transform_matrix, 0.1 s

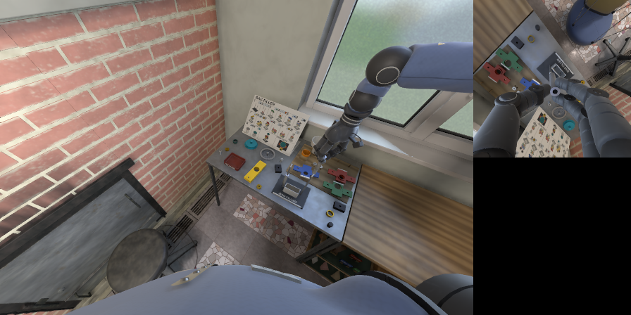R 588 -361 1143, -2 4 -100, -23 97 4, 3, tips 0 -13 176, 15 14 178, -15 11 177. Base. Head 2 50. Camera 133 -6 1669, 64 3 -77, 4 -100 -1
matrix: -0.972 -0.234 -0.017 0.588 -0.235 0.971 0.041 -0.361 0.007 0.044 -0.999 1.143; gripper: 0.003; thumb: 0.000 -0.013 0.176; index: 0.015 0.014 0.178; middle: -0.015 0.011 0.177
base: 0.000 0.000 0.000
head: 0.036 0.873

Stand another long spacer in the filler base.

matrix: -0.972 -0.234 -0.022 0.589 -0.235 0.971 0.041 -0.364 0.012 0.045 -0.999 1.135; gripper: 0.000; thumb: 0.000 -0.004 0.172; index: 0.015 0.006 0.175; middle: -0.015 0.004 0.175
